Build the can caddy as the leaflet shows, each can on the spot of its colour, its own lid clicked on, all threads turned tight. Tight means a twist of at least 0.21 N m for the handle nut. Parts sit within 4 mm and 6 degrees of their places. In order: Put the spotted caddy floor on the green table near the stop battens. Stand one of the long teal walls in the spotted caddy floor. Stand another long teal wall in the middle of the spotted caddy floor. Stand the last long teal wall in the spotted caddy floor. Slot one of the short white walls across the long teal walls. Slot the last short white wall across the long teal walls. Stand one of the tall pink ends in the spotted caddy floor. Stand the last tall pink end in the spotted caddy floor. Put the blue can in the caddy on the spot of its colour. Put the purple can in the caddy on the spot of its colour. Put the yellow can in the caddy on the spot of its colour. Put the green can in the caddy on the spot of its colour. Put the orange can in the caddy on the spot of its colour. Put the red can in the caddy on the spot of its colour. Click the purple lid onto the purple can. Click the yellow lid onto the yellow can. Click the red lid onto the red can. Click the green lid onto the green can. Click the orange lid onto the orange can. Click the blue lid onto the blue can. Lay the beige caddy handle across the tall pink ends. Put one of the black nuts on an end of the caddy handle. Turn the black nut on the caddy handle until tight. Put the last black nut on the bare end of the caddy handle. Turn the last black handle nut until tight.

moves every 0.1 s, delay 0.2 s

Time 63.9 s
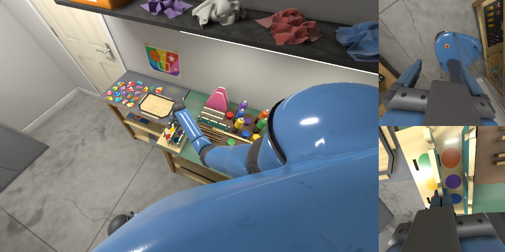C558 R478702372487599506590514460008e523642299 L433714237500600500587500550094e472632170 E472558

R502503503500501500500
hold
R501502501499500498500
R501502500498500495500
R500502500497500493500
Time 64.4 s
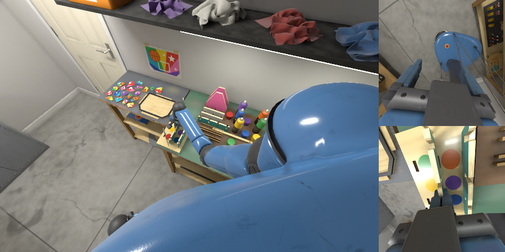C558 R478703373487599506590514459008e523642300 L433714237500600500587500550094e472632171 E472558

R499503500496500492500
R498503500497500493500
R499504499498500495500
R499505500
R499504500
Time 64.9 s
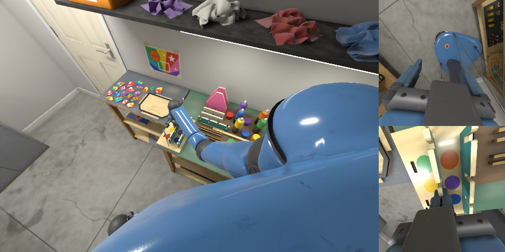C558 R478703373498600501591502459008e519639304 L433714237500600500587500550094e472632171 E472558

R500502500
hold
hold
hold
R500500501500500500500
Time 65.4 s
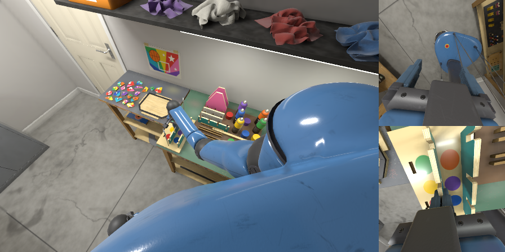C558 R477705374500600500591500459008e518638305 L433714237500600500587500550094e472632171 E472558

hold
R500500500
hold
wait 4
R500500500500500500512
hold
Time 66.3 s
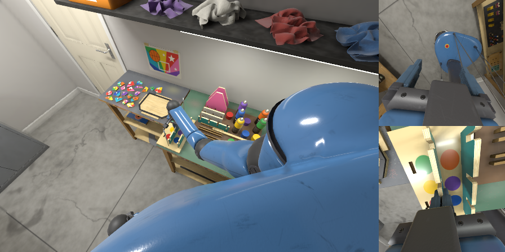C558 R477705373500600500591500459008e518638305 L433714237500600500587500550094e472632170 E472558

hold
hold
hold
R500493500
R500485500
R503475500500498500500
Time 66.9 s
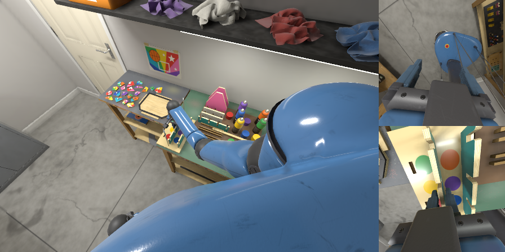C558 R477705373500600500591500459020e518638305 L433714236500600500587500550094e472632170 E472558

R508466500500496500500
R515468502500491500500
R523477503499486500509
R526486504499483500500
R525492504500482499500
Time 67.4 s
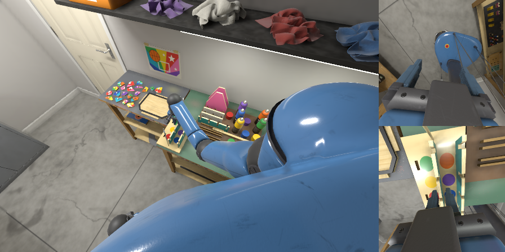C558 R481691374499600501594501466020e520639304 L433714237500600500587500550094e472632170 E472558

R525495504500482499500
R525496504500482500500
R524497504500482500500
R524499503500482500500
R525500503500482500500
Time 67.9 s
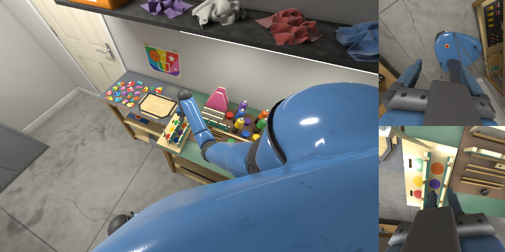C558 R496686376499600500600501503029e526641303 L433714237500600500587500550094e472632170 E472558

R525501503500482499500
R525501504500482499500
R525501504500482500500
R525501504500482500500
R525501503500482500500
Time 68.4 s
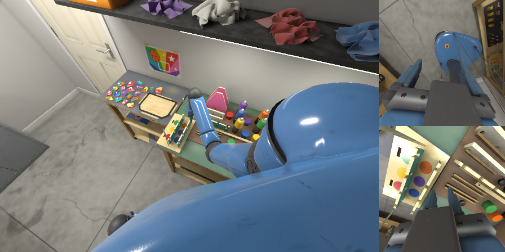C558 R509686378500600500594500534029e530642302 L433714237500600500587500550094e472632170 E472558

R525501503500482500500
R525502503500482500500
R524502504500483499500
R524501504500482499500
R525502504500482500500
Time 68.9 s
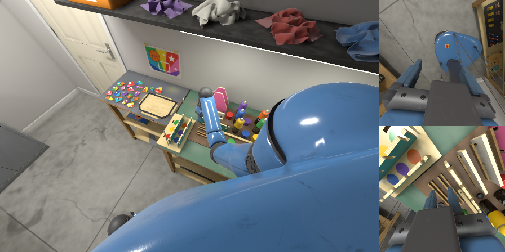C558 R524687380499600500575501567029e536642302 L433714237500600500587500550094e472632170 E472558

R526504503500482500500
R527507504500483500500
R528512504500485500500
R521515503500490500500
R511516502501495499500
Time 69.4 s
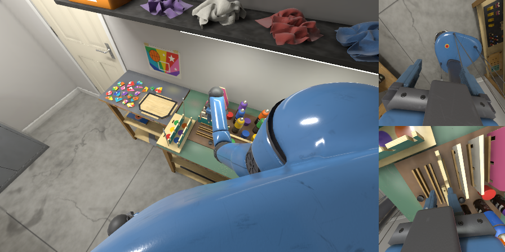C558 R539690382500600500548501588029e541642303 L433714237500600500587500550094e472632170 E472558

R505511501
R501504499500500500500
hold
hold
R499508500
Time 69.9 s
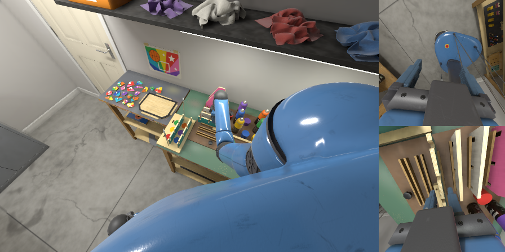C558 R544695382500600500542500591029e542642303 L433714236500600500587500550094e472632170 E472558

R498517500500499500500
R498520500
R499517500
R500510500
hold
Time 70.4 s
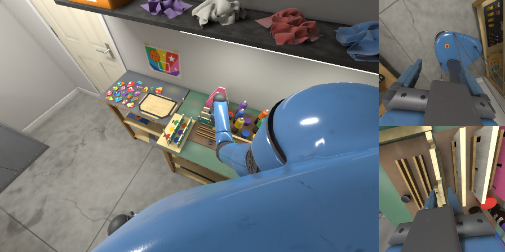C558 R543702383500600500541500591029e541642303 L433714237500600500587500550094e472632170 E472558

hold
R500499499500500500471
hold
R500500500
hold
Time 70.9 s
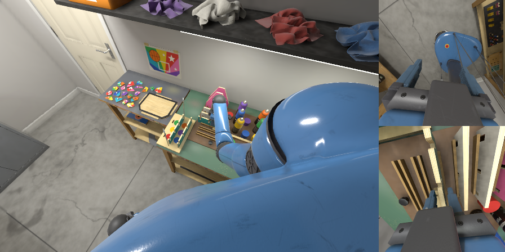C558 R543704382500600500541500591029e541642303 L433714237500600500587500550094e472632170 E472558

hold
hold
hold
hold
hold
hold
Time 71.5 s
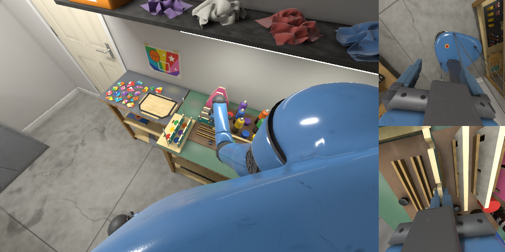C558 R543704382500600500541500591008e542642303 L433714237500600500587500550094e472632170 E472558

R500491500
R500481499
R498471499501501500500
R494464497501503500500
R483463493502508501500
R473467490504513501500
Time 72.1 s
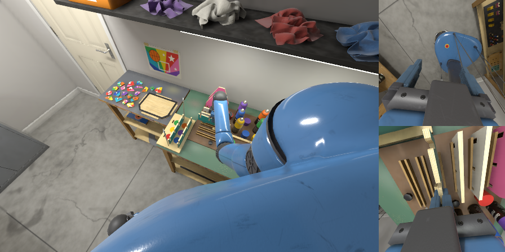C558 R542692382500600501543499590008e541643302 L433714236500600500587500550094e472632170 E472558

R469477488504515502500
R468487487503516503500
R468492487503517504500
R468495488503517505500
R467496490502517506500
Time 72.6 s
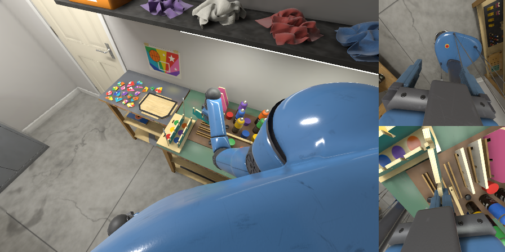C558 R527681376498600508565496576008e538645296 L433714237500600500587500550094e472632170 E472558

R466495491501517506500
R465495492500517506500
R465496494499517505500
R465495497498517505500
R465495499498516506500
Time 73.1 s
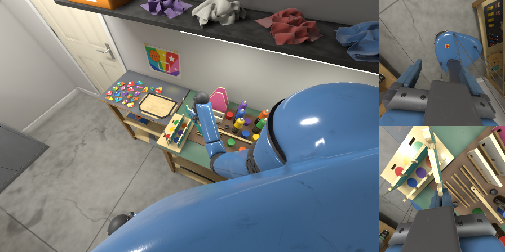C558 R506678371491599512588502547008e533646291 L433714237500600500587500550094e472632170 E472558

R465495501498516506500
R465495504498517505500
R465495506498517505500
R466495508497517505500
R467496509496517504500
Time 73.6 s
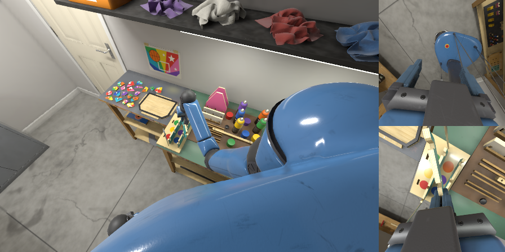C558 R488676372485598512597512520008e528644295 L433714237500600500587500550094e472632170 E472558

R467500509496517503500
R469507509496517502500
R473515508495517501500
R478524506495517500500
R484531505496517499500
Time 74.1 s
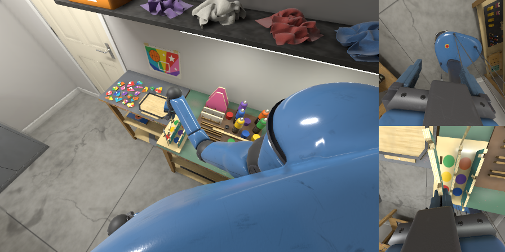C558 R470678377484598510597517486008e520639303 L433714236500600500587500550094e472632170 E472558

R490537503497514499500
R494538502497510499500
R498531500498505500500
R500520500500502500500
R501510500
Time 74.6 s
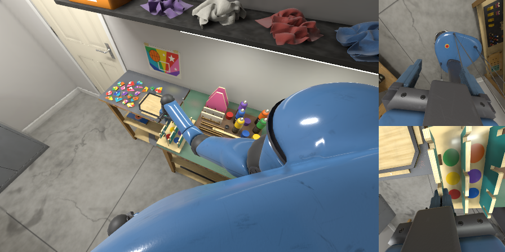C558 R463696379488599506591514460008e514635308 L433714236500600500587500550094e472632170 E472558

R500502499500500500500
hold
hold
hold
R501502501
R501504501
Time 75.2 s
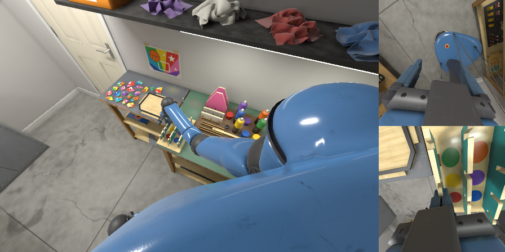C558 R463700379488599506590514459008e513634309 L433714237500600500587500550094e472632170 E472558

R501505501500500501500
R500505500
R500504500
R501502501
R501502502
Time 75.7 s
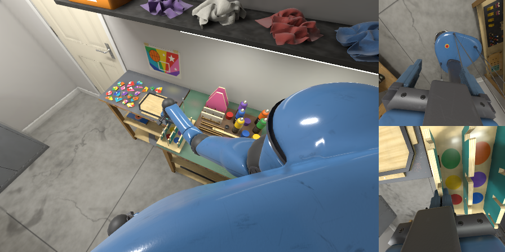C558 R463703380487599506590514459008e513634309 L433714237500600500587500550094e472632170 E472558

R501502503
R502502502499500498500
R502502500498500497500
R501502500498500495500
R500503500497500493500
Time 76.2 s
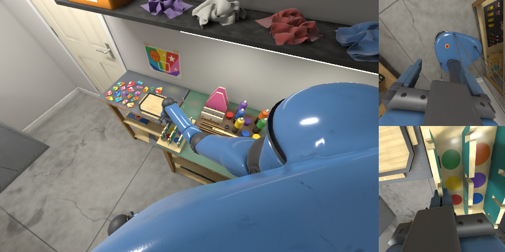C558 R463703380488599505590513459008e513633311 L433714237500600500587500550094e472632171 E472558

R499503500496500492500
R500504500497500494500
R500506499498500496500
R501508499
R501509499
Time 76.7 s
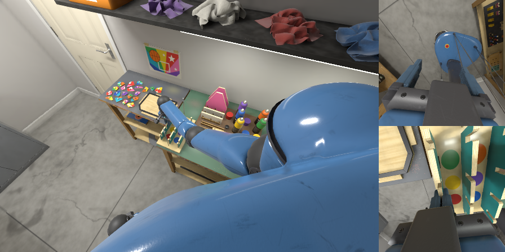C558 R462703381498600501591502459008e508628316 L433714237500600500587500550094e472632171 E472558

hold
hold
hold
R501505499
R502501499
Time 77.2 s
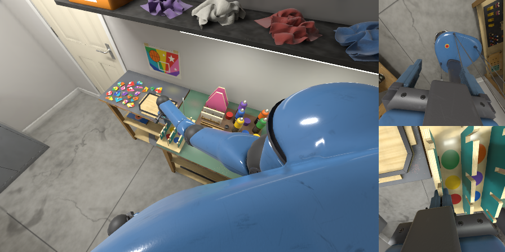C558 R462703381499600500591501459008e506627317 L433714237500600500587500550094e472632171 E472558

R502500499500500501500
R502498499501500503500
R503496499502500506500
R504495500503500507500
R503495500503500506500
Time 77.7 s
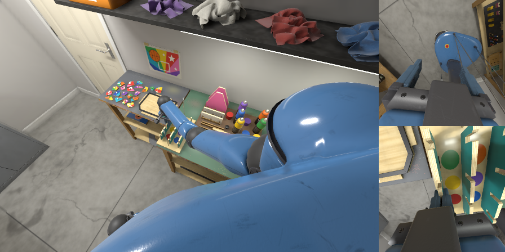C558 R463702380494600502591506459008e510630313 L434714236500600500587500550094e472632170 E472558

R501496500502500505500
R500498500501500503500
hold
hold
hold
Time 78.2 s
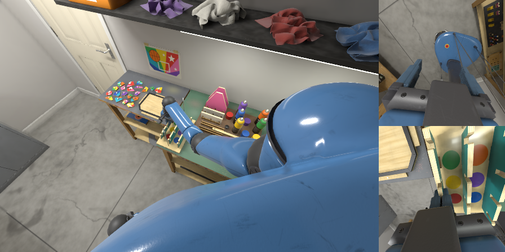C558 R463700380487599505590514459008e513634310 L433714236500600500587500550094e472632170 E472558

hold
R501502500
R501505500
R500505500
R500505500
R500504500
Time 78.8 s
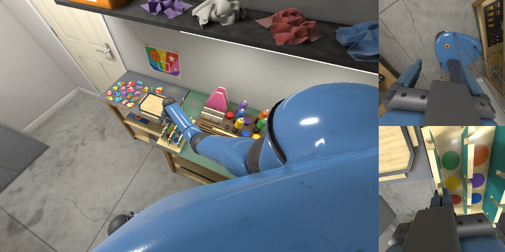C558 R464702380487599505590514459008e513634310 L433714237500600500587500550094e472632170 E472558

R499503498
R499504496
R498504495
R499504496499501498500
R501503498499501496500
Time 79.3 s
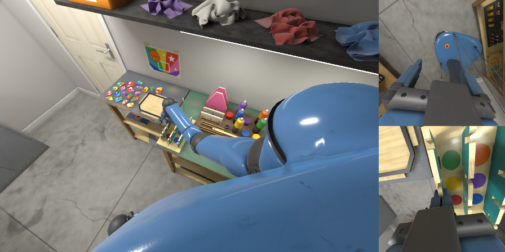C558 R463702380486599506590515459008e513634310 L433714237500600500587500550094e472632171 E472558

R501503499498500495500
R500503501497499493500
R499503501497499492500
R500504501497500493500
R500506501
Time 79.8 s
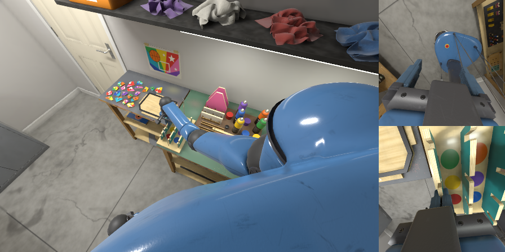C558 R463703381494600502591506459008e510631313 L433714237500600500587500550094e472632171 E472558

R500508500499500498500
R501510500
R501510500
hold
hold
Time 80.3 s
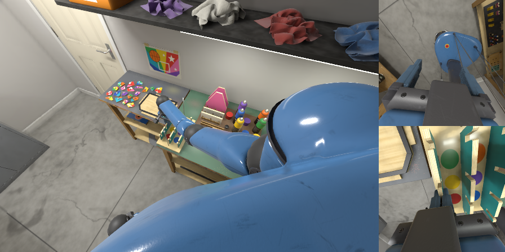C558 R462703382499600500591501459008e506626318 L433714237500600500587500550094e471632172 E472558

R501506500
R501502500
R502500500501500501500
R502499499502500504500
R502497498503500506500
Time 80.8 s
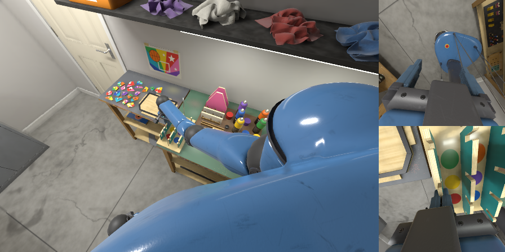C558 R462702380499600500591501459008e507627316 L433714237500600500587500550094e472632170 E472558

R502494497503500507500
R502494497503500506500
R501496499502500504500
R500498500
R500500500500500501500
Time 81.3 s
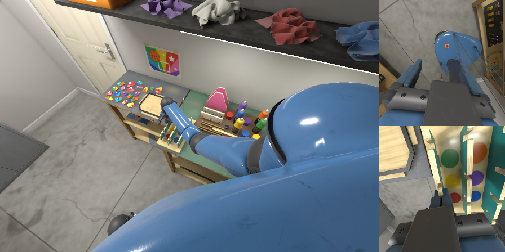C558 R463701379489599505590512459008e512634310 L433714237500600500587500550094e472632171 E472558

hold
hold
hold
R500501499
R499504499
R499506499
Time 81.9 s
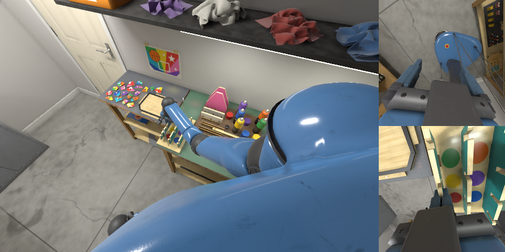C558 R463700379487599506590514459008e514634309 L433714236500600500587500550094e472632170 E472558

R500506499
R501504501
R501503503
R502504504
R503504505
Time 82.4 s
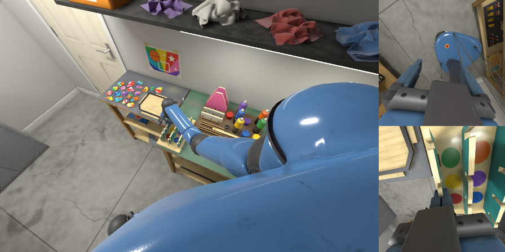C558 R463702379487599506590514459008e513634309 L433714237500600500587500550094e472632171 E472558

R502503503499500499500
R502503500498500497500
R501503499498500494500
R500503499497500493500
R499503499497500493500
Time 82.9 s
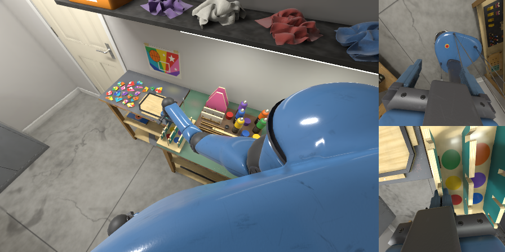C558 R463703381489599505590512459008e512633311 L433714237500600500587500550094e472632171 E472558

R499504499497500494500
R499506499498500495500
R500508499
R500510498
R501510498
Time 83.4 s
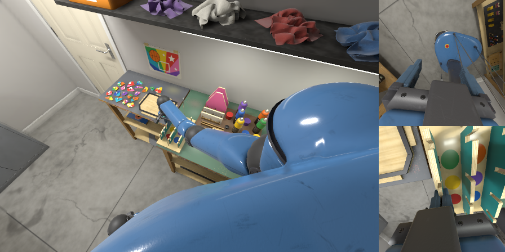C558 R462703381499600500591501458008e507627317 L433714237500600500587500550094e472632171 E472558

hold
hold
R501506498
R501502498
R501500498501500501500
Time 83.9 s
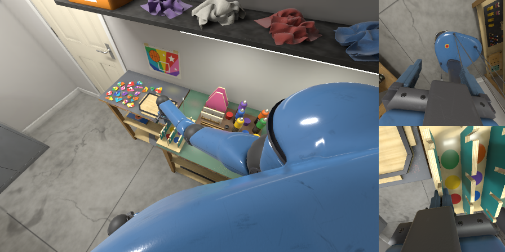C558 R462703382499600500591501458008e506626318 L433714237500600500587500550094e471632171 E472558

R502499498502500504500
R503497499503500506500
R503495499503500507500
R503494500502500506500
R502496500502500504500
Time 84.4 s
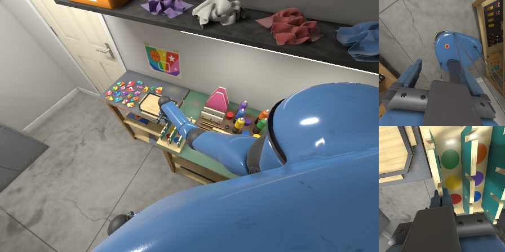C558 R463702380493600503591508459008e511632312 L433714236500600500587500550094e472632170 E472558

hold
R500500500500500501500
hold
hold
hold
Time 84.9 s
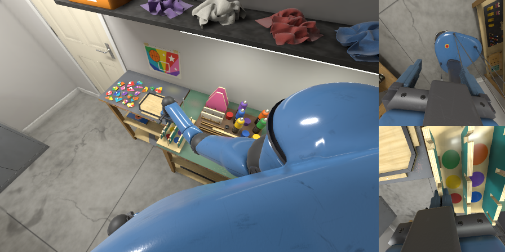C558 R463700380487599505590514459008e513634310 L433714236500600500587500550094e472632170 E472558

R501501501
R501504503
R501505503
R500505501
R500504500
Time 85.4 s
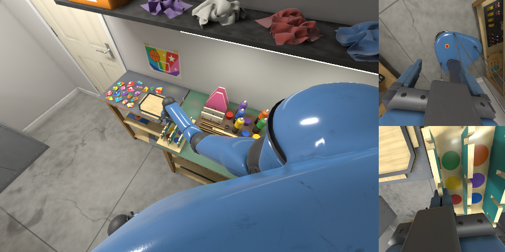C558 R464702381487599505590514459008e513633311 L433714237500600500587500550094e472632170 E472558

R499503497
R498503495
R498503494
R499503494500500499500
R500503497499500497500
